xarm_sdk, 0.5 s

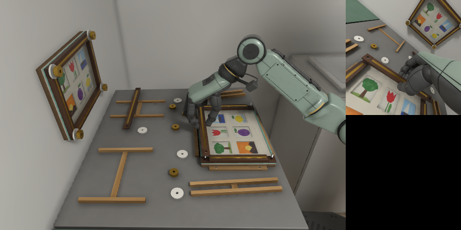R 564 132 837, 1 -1 -100, 85 52 1, 17, tips 19 38 149, 31 74 150, 8 74 150, -14 52 68. Base. Camera 286 685 1306, 47 -66 -58, -83 -55 -4
arm.set_servo_cartesian([564.0, 131.9, 837.0, 179.7, 0.9, 121.5])
arm.set_gripper_position(125)
arm.move_thumb(18.7, 38.1, 148.5)
arm.move_index(30.9, 73.9, 149.8)
arm.move_middle(7.7, 74.3, 149.7)
arm.move_ring(-13.6, 52.2, 67.7)
base.move(0.0, 0.0, 0.0)

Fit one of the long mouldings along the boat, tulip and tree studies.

arm.set_servo_cartesian([563.4, 132.5, 835.7, 178.8, 0.9, 120.7])
arm.set_gripper_position(17)
arm.move_thumb(19.5, 53.9, 143.6)
arm.move_index(29.7, 66.2, 147.1)
arm.move_middle(7.8, 66.1, 146.8)
arm.move_ring(-13.6, 52.3, 67.7)
